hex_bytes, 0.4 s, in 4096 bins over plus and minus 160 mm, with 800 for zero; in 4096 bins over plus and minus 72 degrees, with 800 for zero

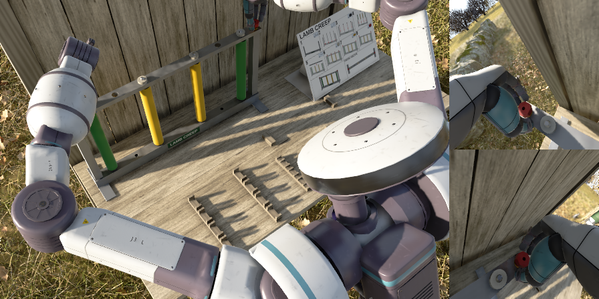R 76 922 1272, 1 100 0, 40 0 92, 41, tips 21 27 153, 33 88 154, 9 88 154. L -510 919 859, 1 100 2, 100 -1 0, 40, tips 21 -27 153, 33 -88 154, 8 -88 154. Base. Camera 1326, -3 80 60, 100 4 0

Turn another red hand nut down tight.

7FE7FC8027FC7FB616A9680080080080080080080080080080680A8097FB7FF33CA8A800800800800800800800800800800800800
